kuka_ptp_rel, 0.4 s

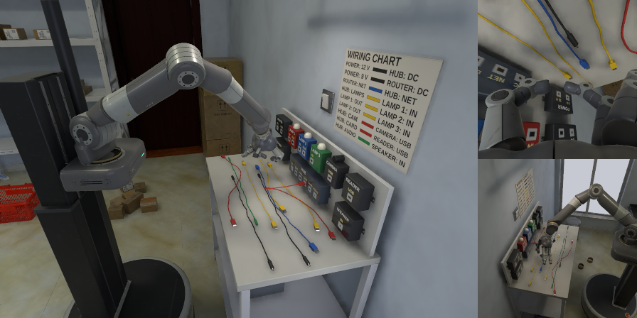R joints 14 54 43 93 -39 27 -115, 699 272 97, 25 40 -88, -81 58 3, 22, tips 0 -24 158, 30 124 158, 0 22 160, -30 123 159. Torso joints 780. Camera 507 -860 671, 4 89 -45, 100 -4 -1

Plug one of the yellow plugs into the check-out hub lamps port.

PTP_REL {A1 -3.05, A2 10.42, A3 7.38, A4 -14.61, A5 -3.33, A6 14.53, A7 -20.74}
GRIP(22.4)
